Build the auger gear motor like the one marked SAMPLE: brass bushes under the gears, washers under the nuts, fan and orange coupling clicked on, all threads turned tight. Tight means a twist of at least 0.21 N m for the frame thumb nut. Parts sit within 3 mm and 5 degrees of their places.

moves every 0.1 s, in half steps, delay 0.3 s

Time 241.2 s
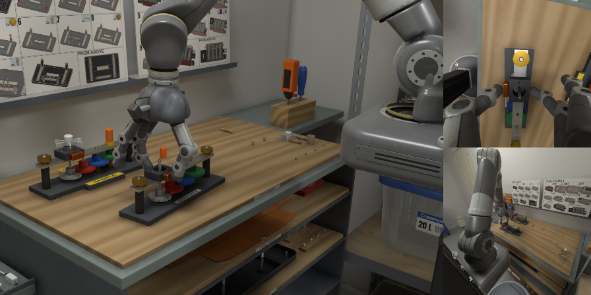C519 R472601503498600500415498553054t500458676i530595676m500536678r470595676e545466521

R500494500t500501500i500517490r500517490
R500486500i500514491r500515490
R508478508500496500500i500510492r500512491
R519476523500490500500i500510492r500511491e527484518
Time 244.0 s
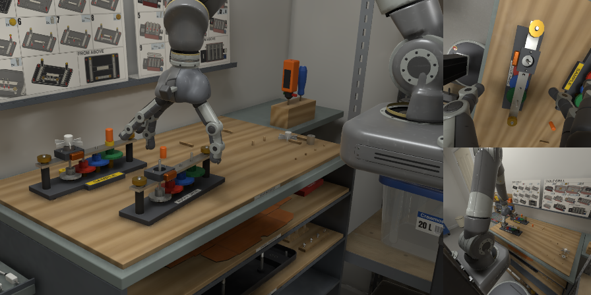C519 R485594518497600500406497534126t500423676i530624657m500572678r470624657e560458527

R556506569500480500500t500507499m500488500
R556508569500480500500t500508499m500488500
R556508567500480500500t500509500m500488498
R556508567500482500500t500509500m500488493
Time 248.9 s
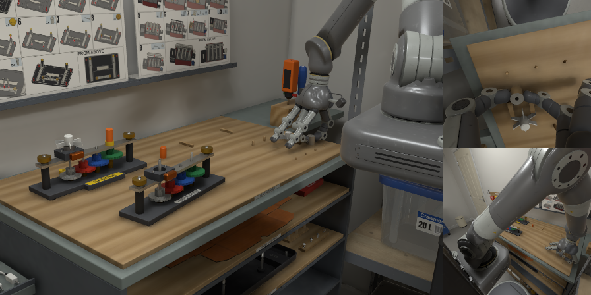C519 R572623624495600496421494439020t500476658i530623658m500520660r470625657e613478575

R500492500t500503499i500493506m500495498r500492507
R500484500i500495504r500492506
R499480497i500497502r500495504
R494478493t500503499i500497502r500496503
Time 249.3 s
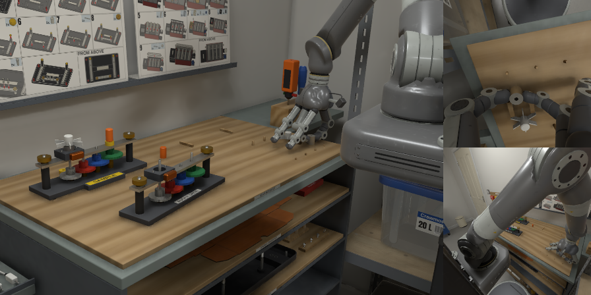C519 R572623624495600496421494439019t500476657i530618663m500518659r470621660e613478575

R480478476498496499500r500496503
R464474457498490499500i500497502r500498501
R447470434500480500500i500496502
R433466417500472500500r500499500
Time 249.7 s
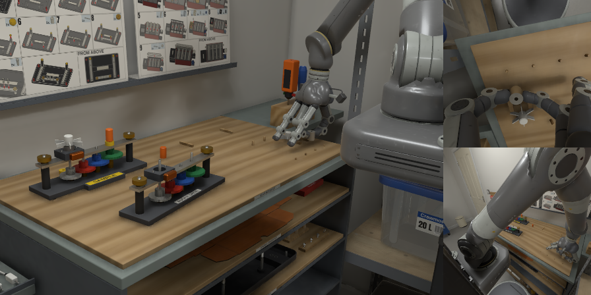C519 R571619624495600497421494439018t500476658i530612667m500518660r470613667e613476573

R425468410500468500500i500496502r500496502
R423470409500464500500i500495503r500494503
R422472407498462499500i500494503r500494504
R423472405498462499500r500494503
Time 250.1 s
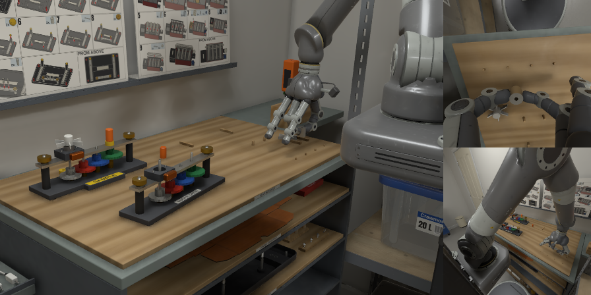C519 R558611608496600496433494426018t500476658i530607670m500518660r470610669e606467564

R423474405497462501500
R422476407499462502500e471490481
R422478407500462500500
R420478406498462499500
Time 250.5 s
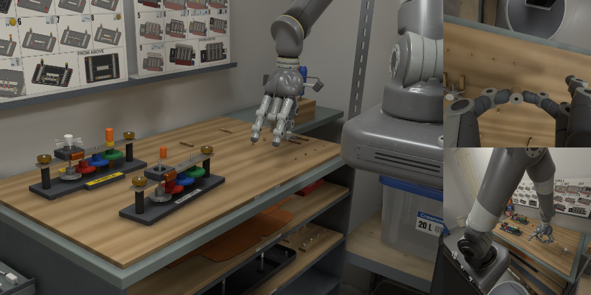C519 R541605587498600495457495410018t500476658i530601673m500518660r470602673e598462557

R421478404497460501500
R420478406497460501500
R422480407497458501500
R421482404499458502500
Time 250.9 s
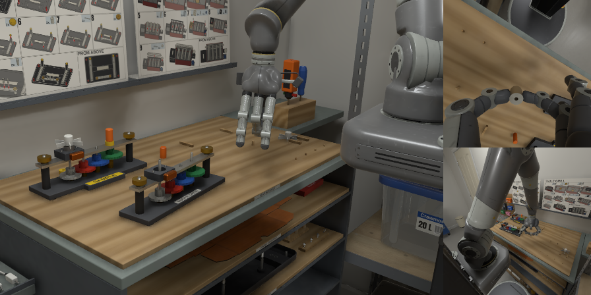C519 R525601568500600495481495402018t500476658i530601673m500518660r470601673e591460554

R421482404500458500500
R421482404500458500500
R420484406497458501500
R420486406497456501500
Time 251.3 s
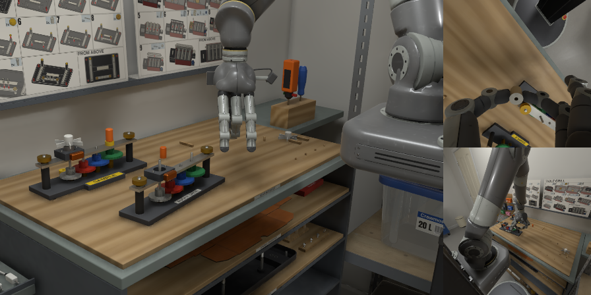C519 R508596547501600495514494401018t500476658i530601673m500518660r470601673e580461552

R421486404499454502500
R423488405499456502500
R430494414500458500500e427538487
R441500430500462500500
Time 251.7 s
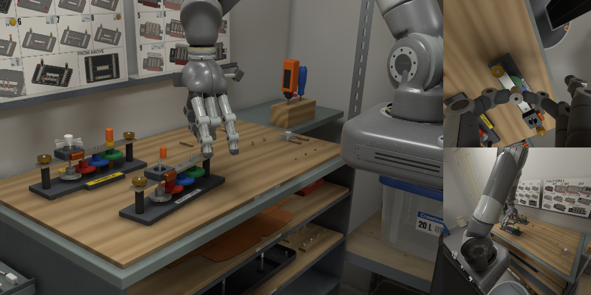C519 R488592523504600495549494413018t500476658i530601673m500518660r470601673e561468550

R459506452499472502500
R477508471499482502500
R492506488
hold
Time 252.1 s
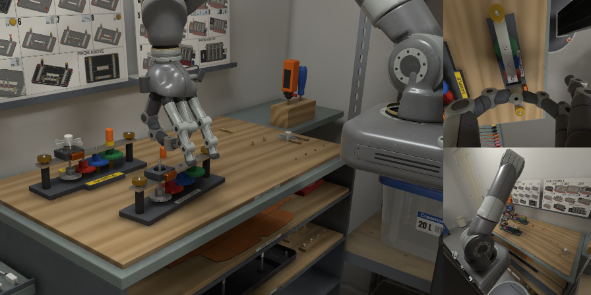C519 R473592505506600496574493433018t500476658i530601673m500518660r470601673e546476546

hold
R501498503499500502500
hold
hold
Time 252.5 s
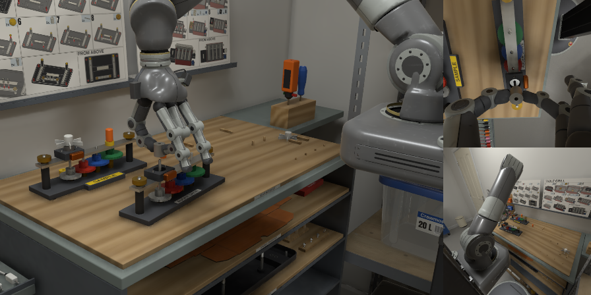C519 R471593503505600497577494437018t500476658i530601673m500518660r470601673e544477546

R501506498501500503500
R501512498502500505500
R500514500503500503500
R499512502
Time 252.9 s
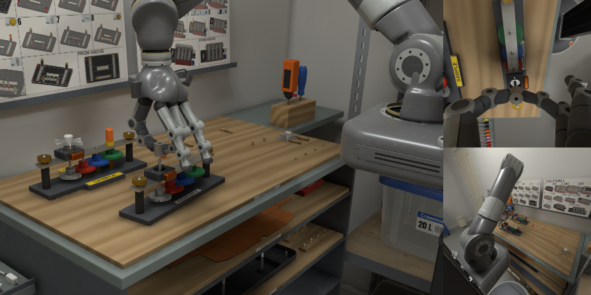C519 R471593503505600496577494437018t500476658i530601673m500518660r470601673e545477546

R500512500
R500510500
hold
hold
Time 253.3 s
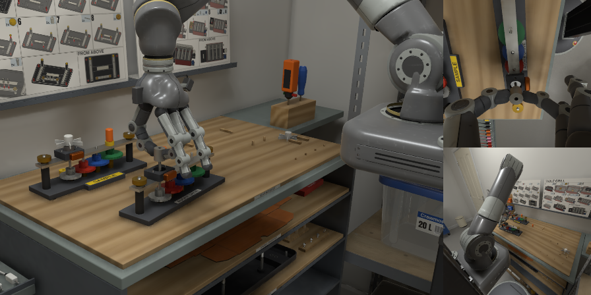C519 R471596503502600498577497437018t500476658i530601673m500518660r470601673e544477546

R500500500
hold
hold
R500506500
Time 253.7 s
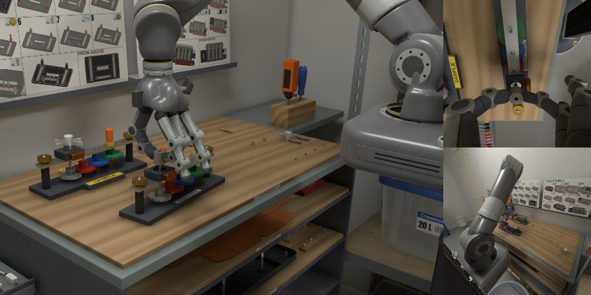C519 R471597503502600498577497437018t500476658i530601673m500518660r470601673e544477546

R500512500
R500516500
R502518501
R502514501
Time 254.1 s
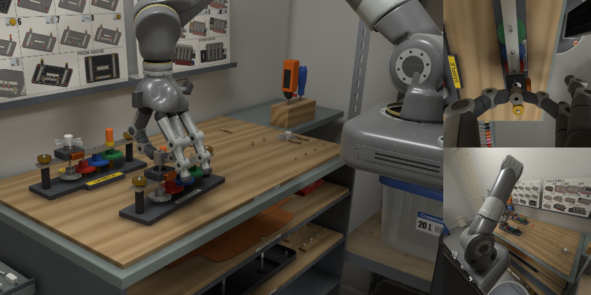C519 R471598503502600498577497437018t500476658i530601673m500518660r470601673e543478546

R500508500
R500504500
hold
hold
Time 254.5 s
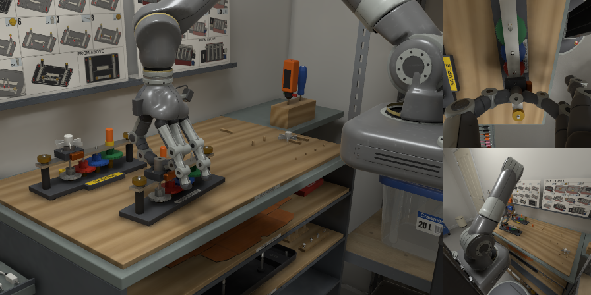C519 R471602503502600498577497437018t500476658i530601673m500518660r470601673e542480546

Ri500499500m500496499r500499500
Rt500501500m500499500r500499500
Rt500499500i500501500m500501500r500501500
Rt500498500i500501500m500502500r500501500
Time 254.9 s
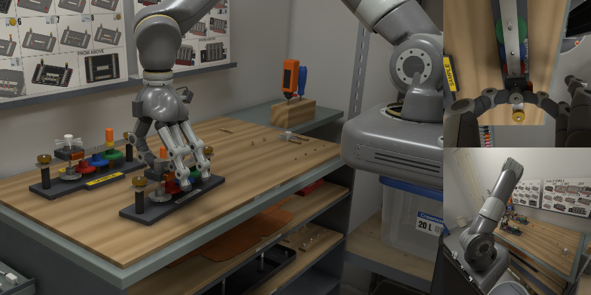C519 R471602503502600498577497437018t500476658i530600673m500518660r470600673e542480546

Rt500496500m500503499
Rt500495500m500504499
Ri500510494m500506500r500510494
Rt500498500i500516490r500516490
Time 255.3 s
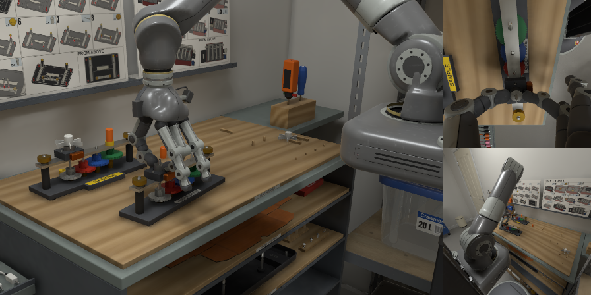C519 R471602503502600498577497437022t500475658i530601673m500520660r470601673e542480546

Ri500516489r500516489
Ri500513490r500513491
Ri500509493r500509493
R500488500r500506495
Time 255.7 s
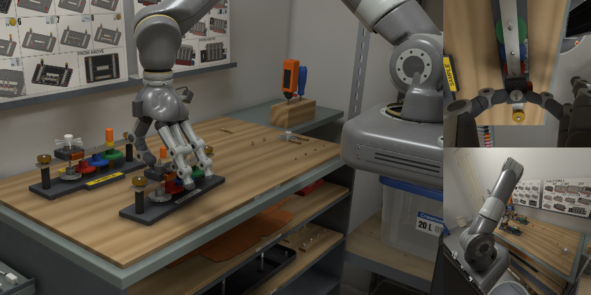C519 R471602503502600498577497437031t500471658i530613666m500526660r470612666e542480546

R497474501i500503498
R485458509i500501499r500504496
R467444521
R440444540500502500500
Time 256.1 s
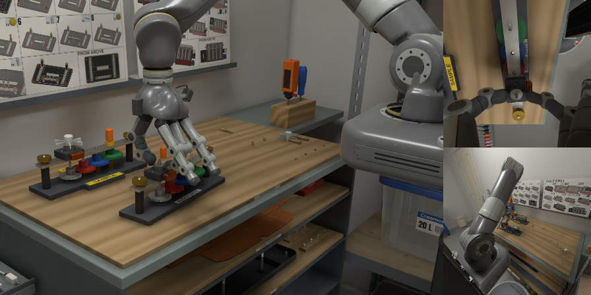C519 R471599503502600498577497437032t500471658i530624657m500526660r470621660e543478546

R417452554500506500500i500503497
R405464562498528499500e464536502
R403474561497552501500e459540500
R410484560498566504500e461540495
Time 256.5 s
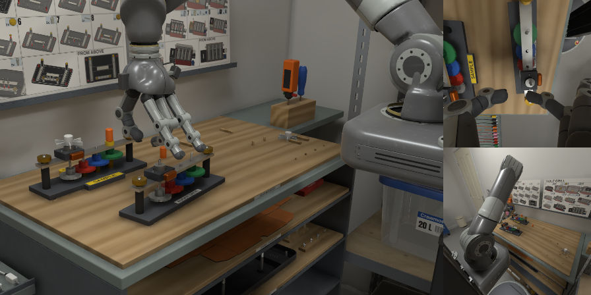C519 R461589510502600498577497436032t500471658i530622660m500526660r470622660e543478546

R418492555498572504500
R425502549498574504500
R429508544498574504500
R434514544500576506500
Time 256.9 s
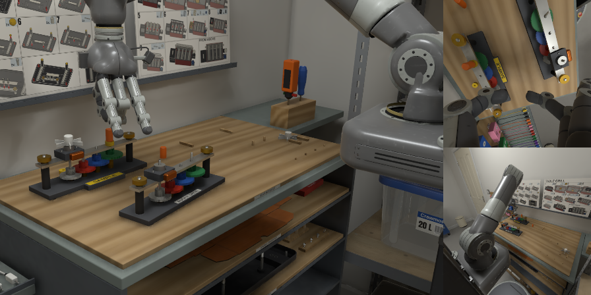C519 R439583524500600495539495408032t500471658i530622659m500526660r470622660e533489545

R437522541500576506500
R441530538500574506500
R443542537502574505500
R447560534502574505500
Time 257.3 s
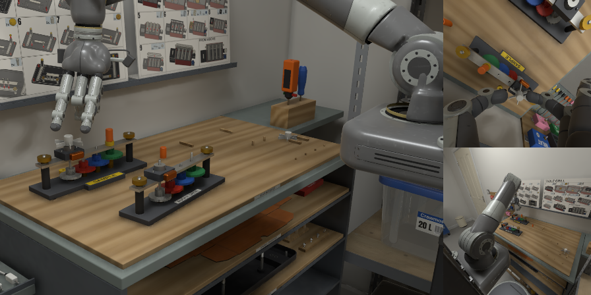C519 R425585533495600495489494401032t500471658i530622659m500526660r470622660e526496542

R451576529501572507500
R462586523502556505500
R477584514503536503500
R489566506501518503500
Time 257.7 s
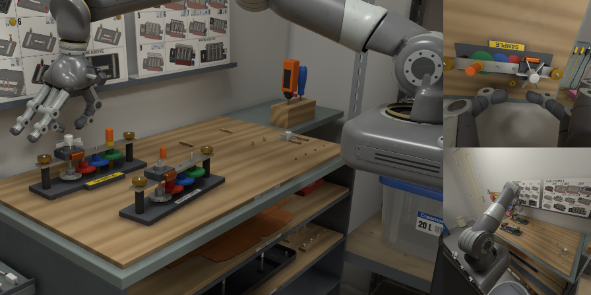C519 R413596541491600499437493422032t500471658i530622659m500526660r470622660e518508538

R497542503501506503500e499520508
R499520502e502508510
hold
hold
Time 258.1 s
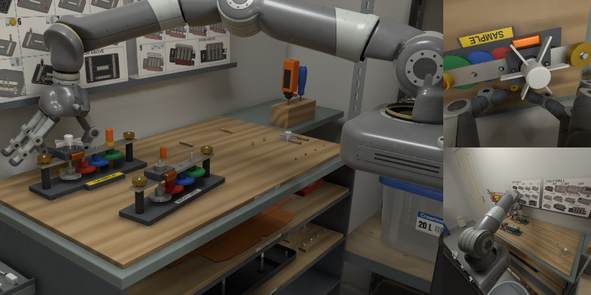C519 R408612544489599502420493440032t500471658i530622659m500526660r470622660e512521534

hold
R498512506i500503498r500503497
R496524509t500501500i500504497m500499500r500504496
R493532512i500502498
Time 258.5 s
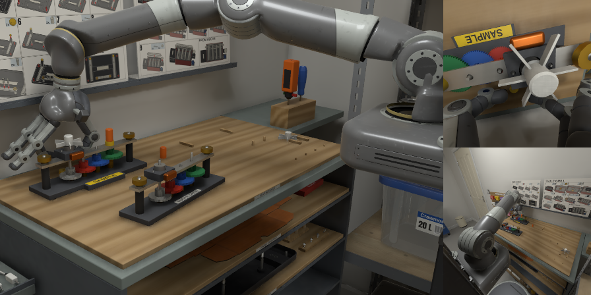C519 R408614544489599503421493440032t500471658i530622659m500526660r470622660e512523536

R492532514499500502500
R493528512
R494520508i500502498
R497510503
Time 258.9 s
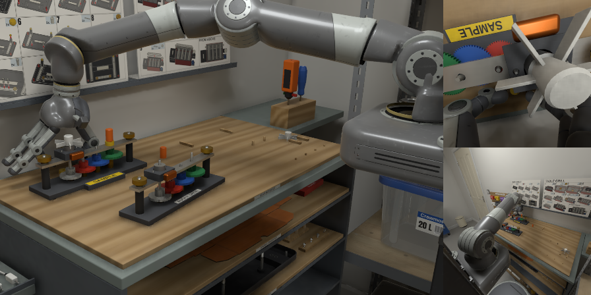C519 R407620546489599502421492440030t500472658i530624658m500525660r470621660e511529535

R500504500
hold
hold
Rt500505500i500502498m500495500r500503497
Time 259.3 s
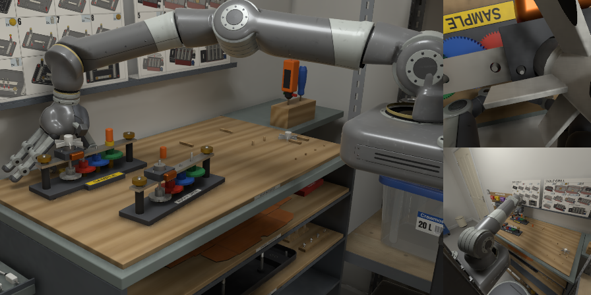C519 R406623547488599502421492440030t500472658i530623659m500525660r470621660e510533535

hold
Rm500495500
Rt500503500m500495500
Rt500503500m500495500
Rt500503500m500495500
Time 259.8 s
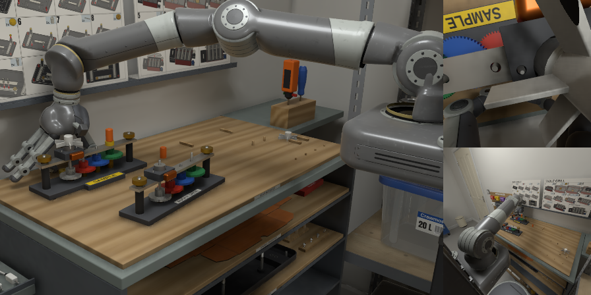C519 R406623547488599502421492440024t500475658i530622659m500522660r470621660e510532535

Rt500504500m500495500
Rt500504500m500495500
Rt500500499m500498499
Rt500502498i500500499m500495497r500502498
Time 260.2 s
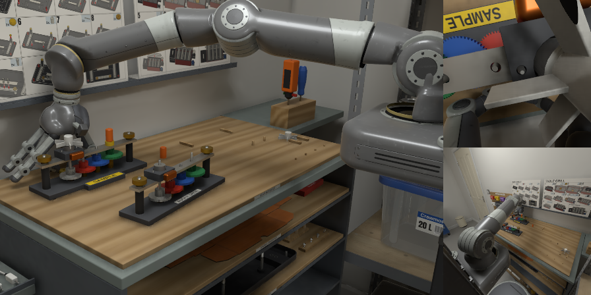C519 R406623547488599502421492440014t500478658i530622660m500516660r470620661e510532535

Rt500503497i500497503m500493495r500498501
Ri500495504r500496503
R503494499t500506498i500495504m500491496r500496503
R503484497i500494504m500491496r500497502
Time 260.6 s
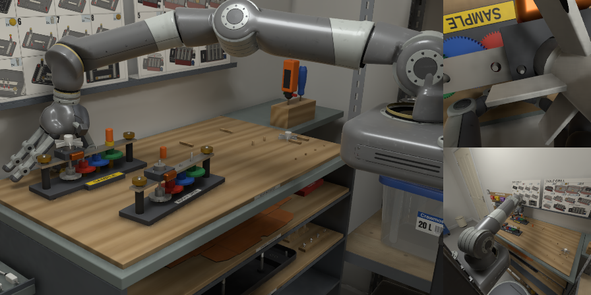C519 R406623547488599502421492440013t500479658i530621660m500515660r470620661e510532535

R506468492t500507497i500493505m500490495r500498501
R511454485i500494504r500499501
R515438485500498500500i500492505m500489494r500501499
R515426491500494500500
